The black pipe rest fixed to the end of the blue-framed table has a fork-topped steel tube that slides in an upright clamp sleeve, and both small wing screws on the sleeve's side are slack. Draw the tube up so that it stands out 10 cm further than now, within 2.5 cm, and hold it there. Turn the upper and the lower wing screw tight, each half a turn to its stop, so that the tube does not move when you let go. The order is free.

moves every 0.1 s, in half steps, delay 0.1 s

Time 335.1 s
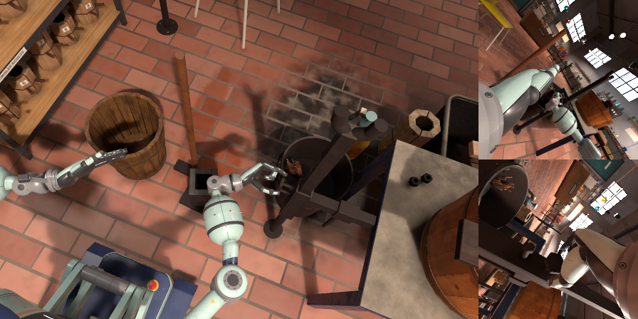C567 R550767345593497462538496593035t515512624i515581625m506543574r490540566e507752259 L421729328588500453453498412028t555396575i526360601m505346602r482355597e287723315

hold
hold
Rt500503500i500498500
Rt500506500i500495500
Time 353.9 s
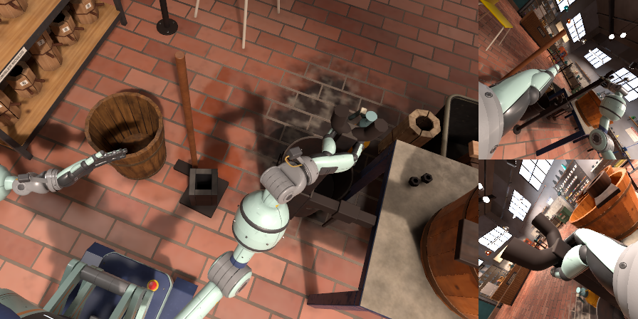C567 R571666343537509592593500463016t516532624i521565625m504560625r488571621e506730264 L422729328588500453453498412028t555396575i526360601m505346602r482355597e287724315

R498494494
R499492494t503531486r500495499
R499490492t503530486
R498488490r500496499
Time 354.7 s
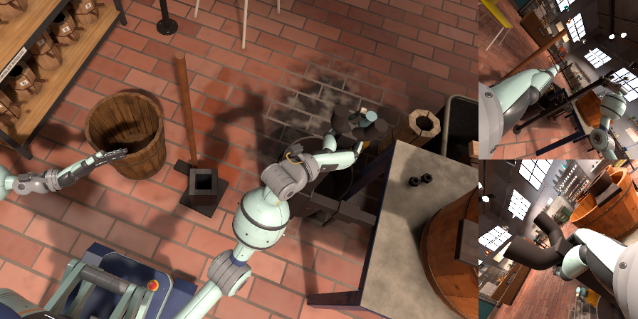C567 R571666344537510592593500463008t514536622i520562624m504557624r487566621e506729265 L422729328588500453453498412028t555396575i526360601m505346602r482355597e287723315

R496478486502500499500t505528487m501493497r501497500
R497470488
R497462488
R494458485t507526488m500495498r500497499
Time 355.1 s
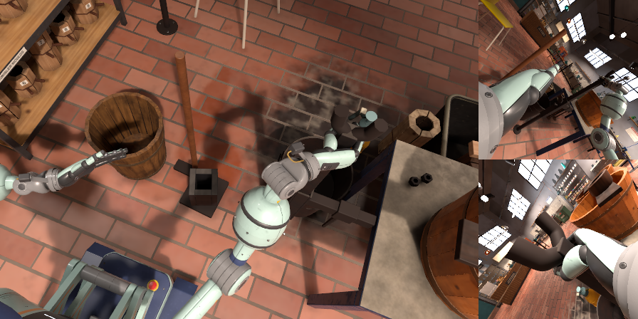C567 R572665344537510592593501463006t512537621i520561623m505555623r488564621e506728265 L422729328588500453453498412028t555396575i526360601m505346602r482355597e287723315

R494458485t507527487i500484494
hold
hold
hold
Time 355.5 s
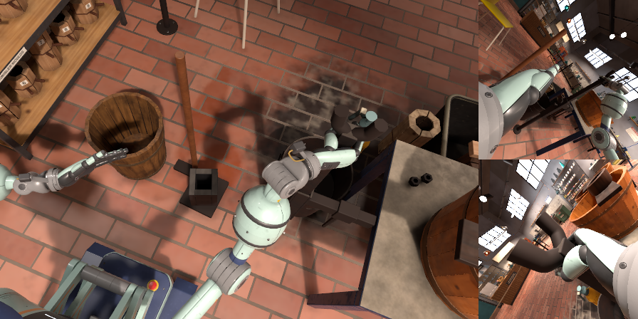C567 R572664345537509592593502463005t510538621i519560623m504554623r488562620e505727266 L422729328588500453453498412028t555396575i526360601m505346602r482355597e287723315

R493458483
R492452482
R493448483
R493446483
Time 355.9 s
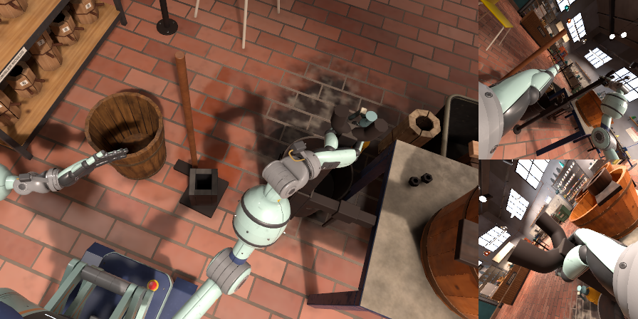C567 R572664345537509592593503463004t509537621i519559622m504554623r488562620e505726266 L422729328588500453453498412028t555396575i526360601m505346602r482355597e287723315

R493446483
hold
hold
R491444484
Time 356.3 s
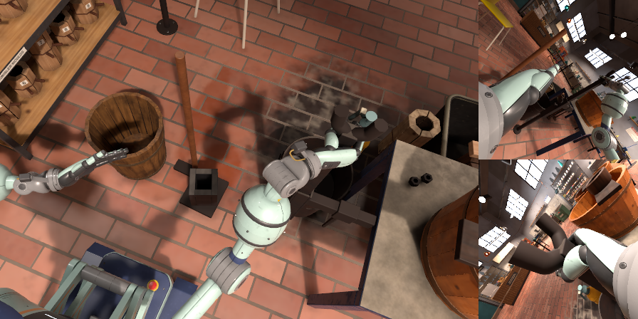C567 R572664345537508593593504463004t508537621i518559622m504553622r488562620e505726266 L422729328588500453453498412028t555396575i526360601m505346602r482355597e287723315

R490442482
hold
hold
hold
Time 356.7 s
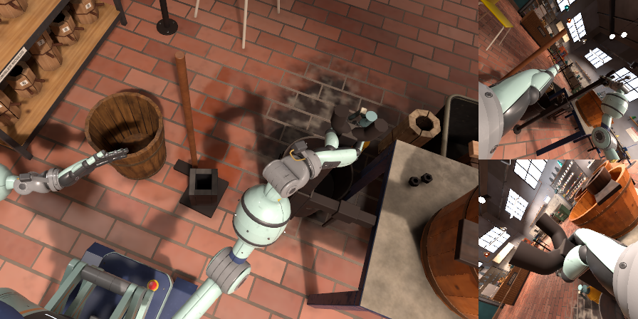C567 R572664345537508593593505462004t508537621i518559622m504553622r488562620e505726266 L422729328588500453453498412028t555396575i526360601m505346602r482355597e287723315

R491440484
R492438486
R493438488
R493438488
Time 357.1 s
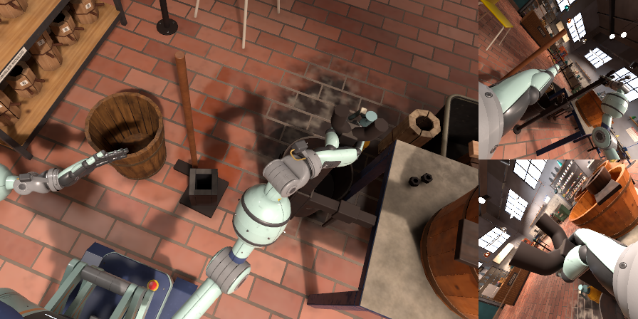C567 R572663345537507592592505462004t508537621i518558622m504553622r488562620e505725266 L422729328588500453453498412028t555396575i526360601m505346602r482355597e287723315

hold
hold
hold
R493438488
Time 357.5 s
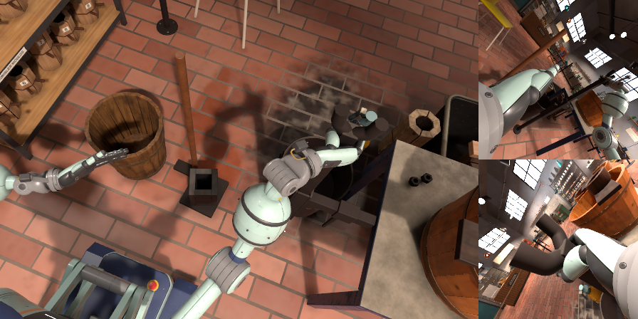C567 R572662345538507592592505462004t508536621i518558622m504553622r488561620e504725266 L422729328588500453453498412028t555396575i526360601m505346602r482355597e287723315

R493434488
R490428487
R490426487
R490420487
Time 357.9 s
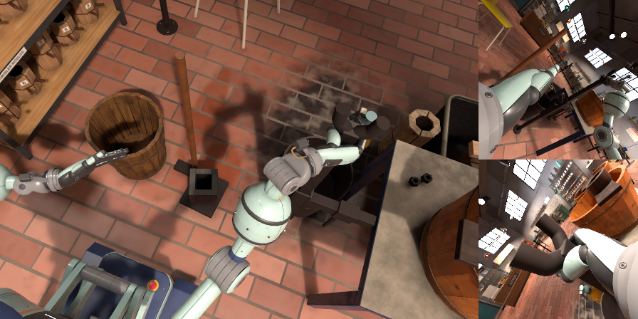C567 R572660345538507592592506462004t508536621i518558622m504552622r488561620e504723267 L422729328588500453453498412028t555396575i526360601m505346602r482355597e287723315

R490418487
R490416487
R490416487
R487416486
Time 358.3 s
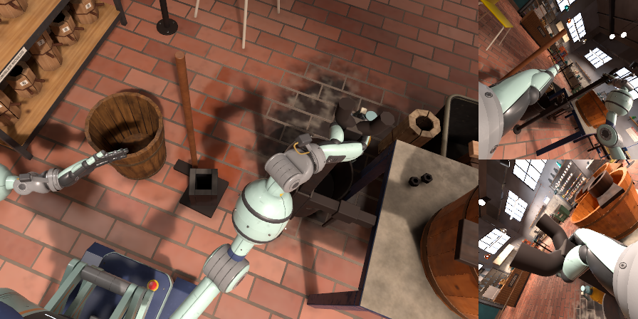C567 R573655345538506592592506462004t509536621i518558621m504552622r488561620e503718267 L422729328588500453453498412028t555396575i526360601m505346602r482355597e287723315

R487416486
R487416486
R487416486
R487416486
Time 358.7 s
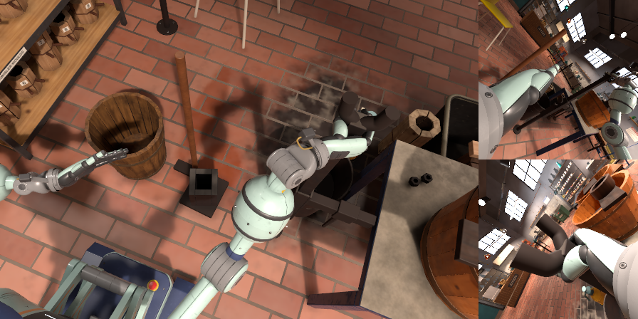C567 R573650345538507592592506461004t509536621i518557621m504551621r488561620e502712267 L422729328588500453453498412028t555396575i526360601m505346602r482355597e287723315

R485412485
R481408482
R480400483
R477394482
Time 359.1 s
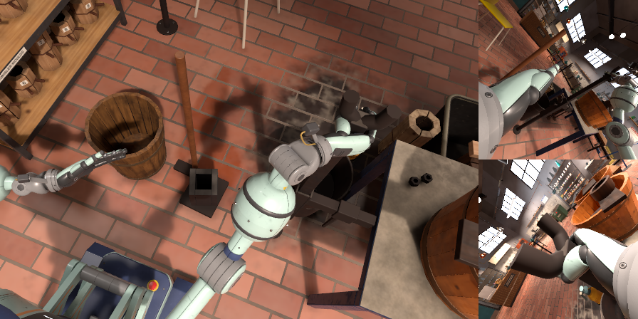C567 R574650345539511592592507460004t510534621i518556621m504551621r488561620e500707266 L421729328588500453453498412028t555396575i526360601m505346602r482355597e287724315

R499504498500500500500
R500504500502500499500
Rt504526489i501493498r500499500
Rt503523490i500491498m500498500
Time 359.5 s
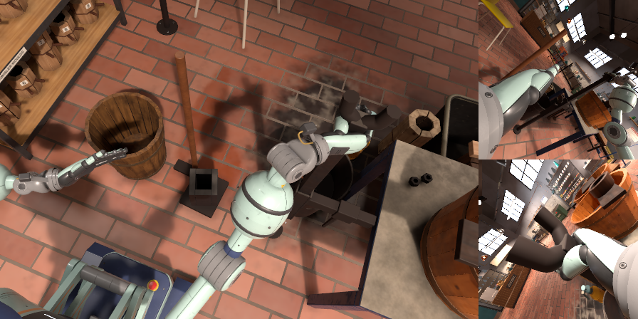C567 R573652347539508592591508460000t516543619i520553621m504551621r488561620e500709267 L422729329588500453453498412028t555396575i526360601m505346602r482355597e287724315

Ri500491497
R505488487i500490496m500498499
R505482487
R505474487
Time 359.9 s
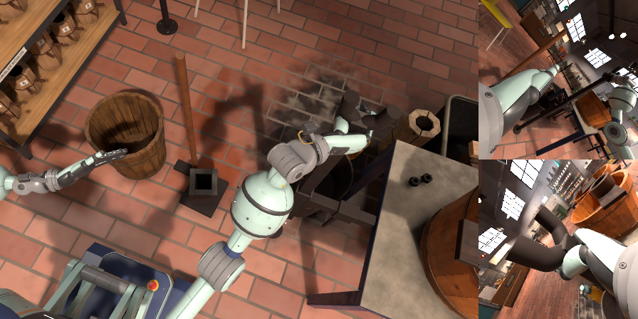C567 R573652347539509592592507460000t516542620i520553621m504549621r488561620e500709267 L421729328588500453453498412028t555396575i526360601m505346602r482355597e287724315

R503468486
R503460486
R503454486
R501448487
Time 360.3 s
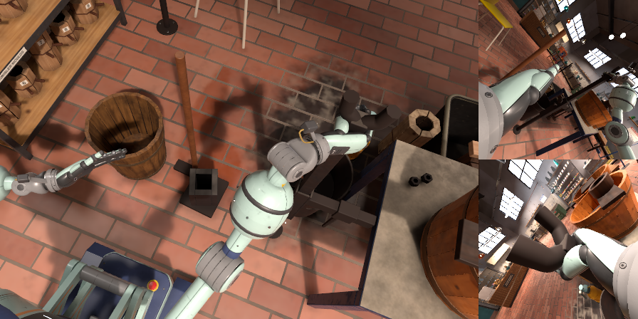C567 R574652347540511591591508460000t516542620i520552621m504549621r488561620e500708267 L421729328588500453453498412028t555396575i526360601m505346602r482355597e287724315

R501446487
R501444487
hold
hold
